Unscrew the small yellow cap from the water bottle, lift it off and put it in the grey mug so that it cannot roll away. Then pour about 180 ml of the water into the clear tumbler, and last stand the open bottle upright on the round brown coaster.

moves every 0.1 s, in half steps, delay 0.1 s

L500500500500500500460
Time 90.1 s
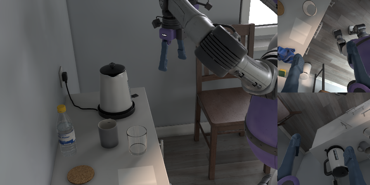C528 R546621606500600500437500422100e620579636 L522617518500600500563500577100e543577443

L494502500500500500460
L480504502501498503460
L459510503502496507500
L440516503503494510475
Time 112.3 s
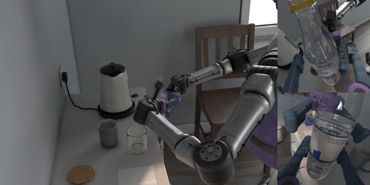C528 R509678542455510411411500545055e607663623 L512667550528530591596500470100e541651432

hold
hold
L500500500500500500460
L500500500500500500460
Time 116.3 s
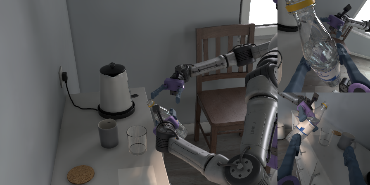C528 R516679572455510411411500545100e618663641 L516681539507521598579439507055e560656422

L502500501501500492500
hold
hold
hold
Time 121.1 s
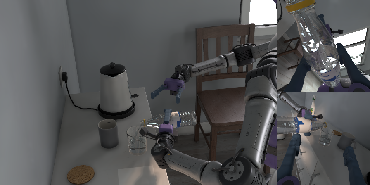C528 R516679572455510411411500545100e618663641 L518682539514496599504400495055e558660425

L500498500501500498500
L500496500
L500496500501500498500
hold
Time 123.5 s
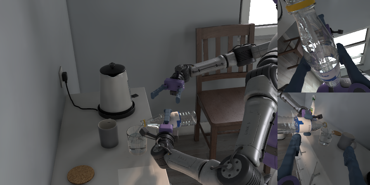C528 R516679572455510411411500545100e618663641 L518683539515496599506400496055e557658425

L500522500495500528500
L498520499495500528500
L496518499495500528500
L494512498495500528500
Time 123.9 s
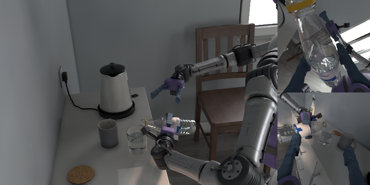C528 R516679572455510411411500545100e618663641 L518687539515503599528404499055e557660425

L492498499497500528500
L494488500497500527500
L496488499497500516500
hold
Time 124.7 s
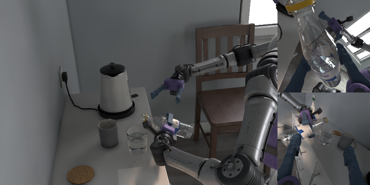C528 R516679572455510411411500545100e618663641 L516687539513510599547412503055e557658424

hold
hold
hold
hold
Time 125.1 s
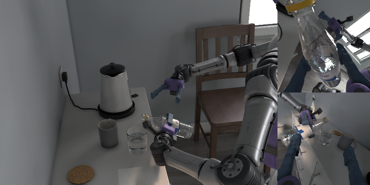C528 R516679572455510411411500545100e618663641 L516687539513510599547412503055e557658424

hold
hold
hold
hold
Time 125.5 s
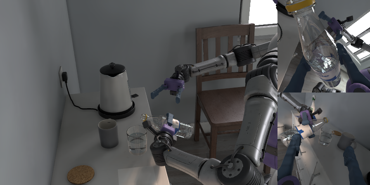C528 R516679572455510411411500545100e618663641 L516687539513510599547412503055e557658424

hold
hold
hold
hold
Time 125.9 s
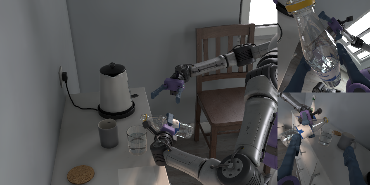C528 R516679572455510411411500545100e618663641 L516687539513510599547412503055e557658424

hold
hold
hold
L500496500501500504500
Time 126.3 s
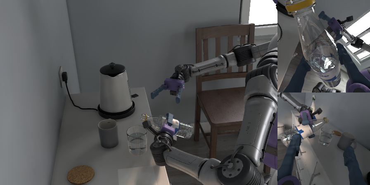C528 R516679572455510411411500545100e618663641 L516687539513510599547412503055e557658424

L502494501499500508500
L502490501497500516500
L502484501496500524500e506492494
L502482501496500530500
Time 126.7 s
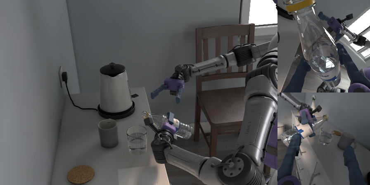C528 R516679572455510411411500545100e618663641 L516685539512513598556417504055e557657424

L501480498495500534500
L495478490495498534500
L490478480495494534500
L481478464493488533500
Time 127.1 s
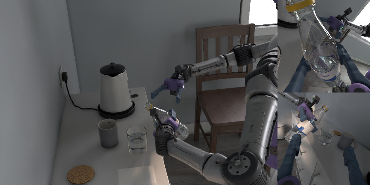C528 R516679572455509411411500545100e618663641 L516681537507520598575435508055e559654421

L470476452493484532500
L460478444494482530500e556506484
L451482439492480529500e560526493
L441486437490480528500e552540503
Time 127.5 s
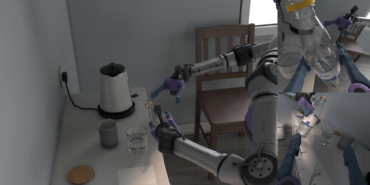C528 R516679572455509411411500545100e618663640 L508676526489525596587456522055e569652417

L434488439491478526500e534530505
L429490442489478526500
L430492446488478528500
L425492449486478527500
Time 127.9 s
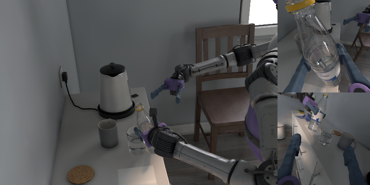C528 R516679572455510411411500545100e618663641 L494674513468529590589478539055e578657417

L421492452486478523500
L416494456490478518500
L411494459491476514500
L407494464493474508500
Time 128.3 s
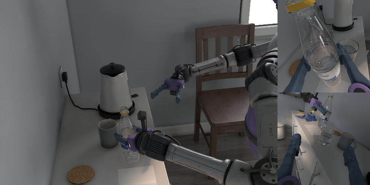C528 R516679572455510411411500545100e618663641 L476672502449530581584496555055e574656417

L404496471497474503500
L402500479499474502500
L398502488500474500500
L403512500500476500500
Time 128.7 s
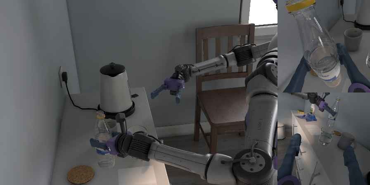C528 R516679572455510411411500545100e618663641 L454672496433530568572500570055e563649418

L409522511500480500500
L428528513501486498500
L445530513501492498500
L463532510500494500500
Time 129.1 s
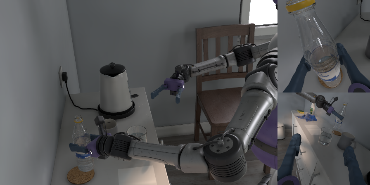C528 R516679572455510411411500545100e618663641 L436677498425530560562500578055e546642425

L477534507
L490532505
L498522506
L501514503
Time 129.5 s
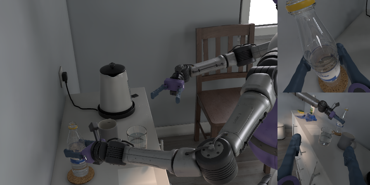C528 R516679572455510411411500545100e618663641 L432684499424529558561500579055e542648430

L502510501
hold
hold
L500500500498500499540
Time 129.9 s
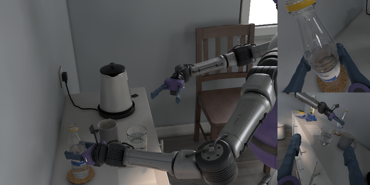C528 R517679572455510411411500545100e618663641 L432685500424529558561500579055e542650430

L500500500498500499540
L500500500500500500540
L500502500501500498539
L500502500
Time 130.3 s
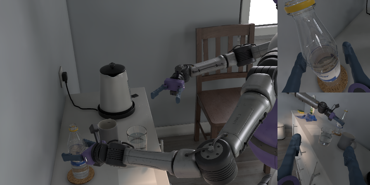C528 R517679572455510411411500545100e618663641 L432685500424530558561500579095e542649430

hold
hold
hold
L503500499
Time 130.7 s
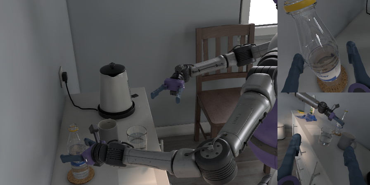C528 R517679572455510411411500545100e618663641 L432686500424530558561500579100e542649430

L509498493
L518496485
L533492473
L545484463
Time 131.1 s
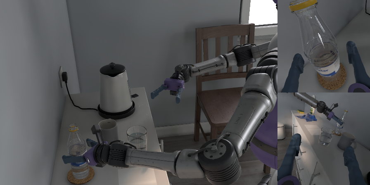C528 R516679572455509411411500545100e618663641 L435685497424531558561500579100e544648428

L550470452e562500462
L550460447e568500462
L542456451e560494468
L531458464e548500478
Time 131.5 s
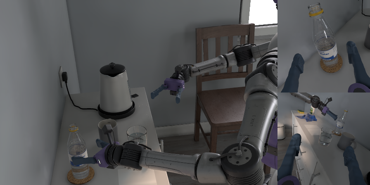C528 R517679572455509411411500545100e618663641 L446678487424531558561500579100e556646420

L519466475e534508488
L512478485e521508495
L504490493e509506499
Le502502501
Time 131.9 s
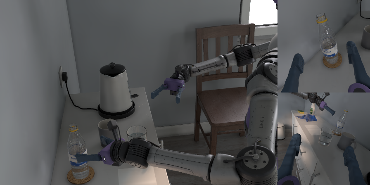C528 R517679572455509411411500545100e618663641 L450672482424531558561500579100e564646417

hold
hold
hold
hold
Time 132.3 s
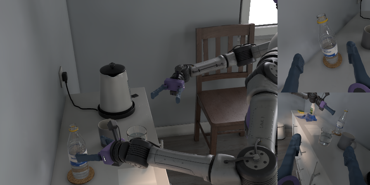C528 R517679572455510411411500545100e618663640 L450672482424531558561500579100e564647417

hold
hold
hold
hold
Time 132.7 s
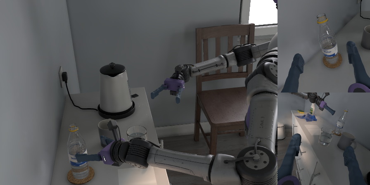C528 R517679572455510411411500545100e618663640 L450672482424531558561500579100e564647417

hold
hold
hold
hold
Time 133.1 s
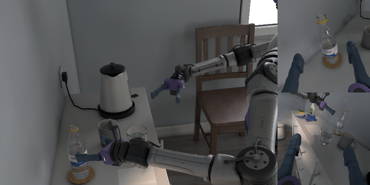C528 R517679572455510411411500545100e618663640 L450672482424531558561500579100e564647417

hold
hold
hold
hold
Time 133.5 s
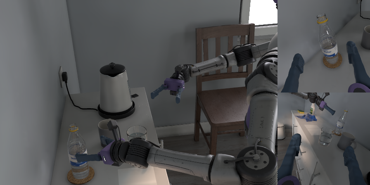C528 R517679572455510411411500545100e618663640 L450672482424531558561500579100e564647417

done
